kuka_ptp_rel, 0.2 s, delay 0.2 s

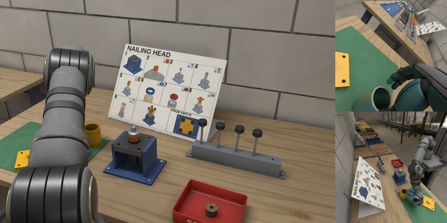R joints -28 60 12 56 26 40 -64, 511 409 97, 0 0 -100, 19 98 0, 52, tips 13 7 105, 20 72 105, 5 72 106. Torso joints 569. Base. Camera -177 -264 605, 82 33 -47, 38 -93 0

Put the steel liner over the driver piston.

PTP_REL {A1 0.06, A2 1.67, A3 0.30, A4 -0.71, A5 0.02, A6 -0.82, A7 -0.66}
GRIP(38.2)
SET_thumb({thumb_x 0.1, thumb_y 3.3, thumb_z 0.0})
SET_index({index_x 0.0, index_y -2.6, index_z 0.0})
SET_middle({middle_x 0.0, middle_y -3.7, middle_z 0.0})
